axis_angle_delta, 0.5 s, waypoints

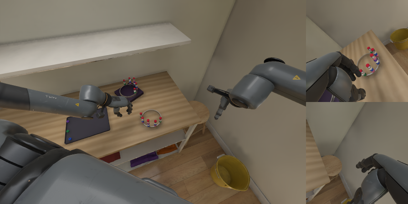R 520 -144 1074, 0 0 -100, 96 -28 0, 96, tips 17 -13 122, 29 106 123, 6 107 125, -18 107 121. L 401 308 947, 0 0 -100, -79 61 0, 29, tips 16 -24 124, 26 -69 125, 6 -69 125, -13 -40 67. Camera 121 28 1499, 58 23 -78, 36 -93 0

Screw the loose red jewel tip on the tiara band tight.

done
